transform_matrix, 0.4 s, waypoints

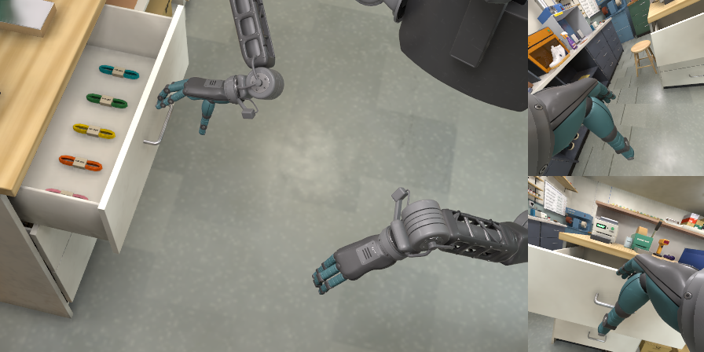R 402 -509 193, 46 -32 -83, 19 -87 44, 96, tips 15 -12 123, 21 106 124, 4 106 125, -13 107 122. L 547 11 267, -1 -12 -99, -81 58 -6, 96, tips 15 12 123, 21 -106 124, 4 -106 125, -13 -107 122. Base. Camera 1135 158 1620, -43 -25 -87, -56 83 3
right matrix: 0.870 0.191 0.455 0.402 0.361 -0.875 -0.322 -0.509 0.336 0.445 -0.830 0.193; gripper: 0.096; thumb: 0.015 -0.012 0.123; index: 0.021 0.106 0.124; middle: 0.004 0.106 0.125; ring: -0.013 0.107 0.122
left matrix: -0.587 -0.809 -0.012 0.547 -0.803 0.585 -0.115 0.011 0.100 -0.058 -0.993 0.267; gripper: 0.096; thumb: 0.015 0.012 0.123; index: 0.021 -0.106 0.124; middle: 0.004 -0.106 0.125; ring: -0.013 -0.107 0.122
base: 0.000 0.000 0.000

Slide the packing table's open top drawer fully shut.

right matrix: 0.859 0.022 0.512 0.410 0.327 -0.792 -0.516 -0.517 0.394 0.610 -0.687 0.146
left matrix: -0.588 -0.809 -0.012 0.547 -0.803 0.585 -0.116 0.011 0.101 -0.059 -0.993 0.267
